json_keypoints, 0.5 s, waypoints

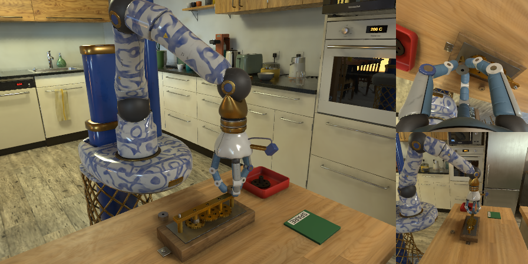R 501 11 935, -1 1 -100, -13 -99 0, 20, tips 0 -17 145, 17 5 146, -11 15 146. Base. Camera 932 -462 1288, -72 62 -31, 65 76 -2
{"arm": {"points": [502.2, 10.2, 1054.7, 504.0, 30.5, 934.8, 498.8, -8.8, 934.6], "thumb": [0.0, -17.1, 145.5], "index": [17.1, 5.5, 145.9], "middle": [-11.3, 14.7, 145.6]}, "base": [0.0, 0.0, 0.000]}

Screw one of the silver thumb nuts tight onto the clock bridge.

{"arm": {"points": [502.6, 10.2, 1055.7, 509.2, 19.9, 935.7, 495.0, 1.5, 935.7], "thumb": [0.0, -6.0, 140.1], "index": [-1.7, 8.9, 138.0], "middle": [-4.2, -8.4, 136.5]}, "base": [0.1, 0.1, 0.000]}
